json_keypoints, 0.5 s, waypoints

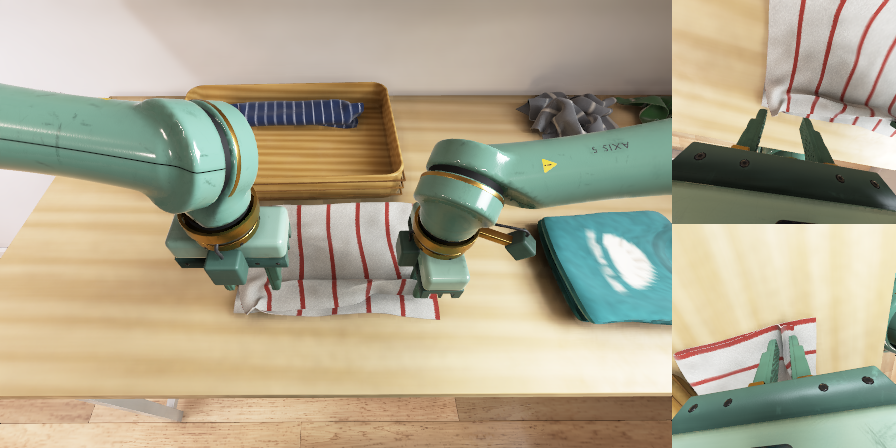R 403 -122 800, -1 -1 -100, -100 0 1, 16. L 379 105 860, 0 0 -100, 1 -100 0, 47. Base. Head 0 54. Camera 195 0 1237, 58 0 -81, 0 -100 0
{"right": {"points": [403.8, -120.7, 919.5, 420.4, -122.1, 799.3, 384.8, -122.2, 799.7]}, "left": {"points": [378.9, 104.7, 980.4, 379.3, 71.2, 860.4, 378.9, 138.0, 860.4]}, "base": [0.0, 0.0, 0.000], "head": [0.000, 0.949]}

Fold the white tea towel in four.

{"right": {"points": [403.7, -121.1, 918.6, 419.1, -122.1, 798.4, 386.5, -122.5, 798.7]}, "left": {"points": [378.1, 104.7, 980.7, 379.1, 71.2, 860.7, 378.7, 138.0, 860.6]}, "base": [-0.1, 0.6, 0.000], "head": [0.000, 0.943]}
